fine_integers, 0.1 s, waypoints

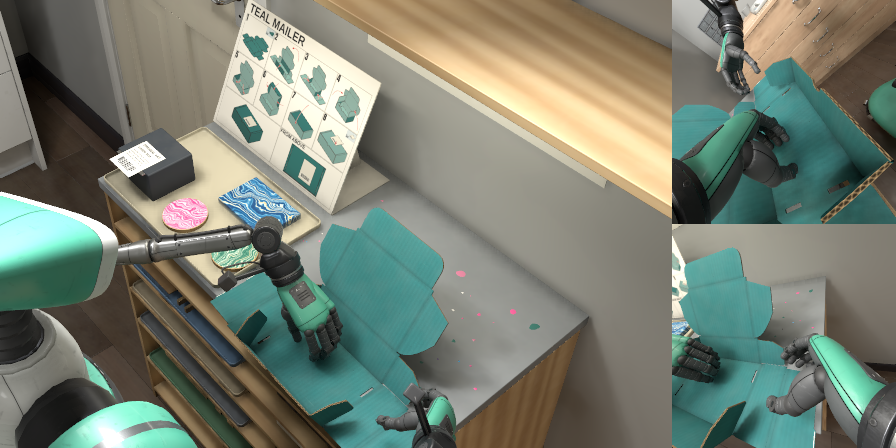R 509 -188 874, -7 77 -63, 99 -3 -15, 63, tips 15 8 124, 21 86 125, 4 86 126, -12 86 122, -27 88 109. L 494 35 838, 6 -1 -100, 3 100 -1, 36, tips 15 -21 124, 21 -72 125, 4 -72 125, -12 -73 122, -28 -75 109. Base. Camera -104 -717 2083, 47 53 -70, 75 -66 1
50914,-18813,87360,-17375,-15763,-6664,6256,1535,824,12425,2143,8571,12534,389,8588,12571,-1243,8622,12168,-2744,8769,10894,49365,3475,83793,447,30836,-105,3591,1496,-2121,12449,2082,-7191,12538,428,-7235,12549,-1234,-7302,12152,-2793,-7510,10941,0,0,0

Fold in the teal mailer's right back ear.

54530,-19364,87122,-17434,-15636,-6420,6158,1514,828,12427,2139,8536,12611,392,8585,12575,-1245,8704,12165,-2732,8752,10974,49295,3572,82756,446,30893,-103,3621,1476,-2221,12442,2098,-7520,12609,431,-7240,12546,-1231,-7307,12148,-2789,-7527,10940,6,16,6
